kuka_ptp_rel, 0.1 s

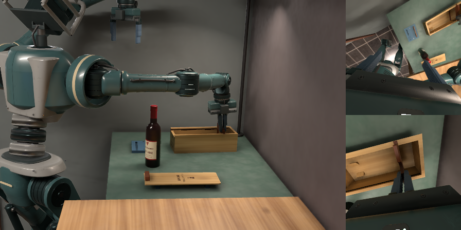R joints 90 52 -97 58 -90 80 -36, 569 -465 934, 6 -6 -100, 67 -74 9, 6. L joints 134 -12 -84 54 129 -110 76, 348 -122 1295, 0 0 -100, 0 -100 0, 110. Torso joints 405. Base. Camera -1060 -1216 1486, 82 50 -27, 53 -85 3

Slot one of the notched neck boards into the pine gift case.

R: PTP_REL {A1 -0.36, A2 -0.67, A3 0.12, A4 -1.45, A5 0.60, A6 0.40, A7 -0.85}
R: GRIP(0.4)
L: PTP_REL {A1 -0.03, A2 0.00, A3 -0.02, A4 -0.05, A5 -0.02, A6 -0.01, A7 -0.05}
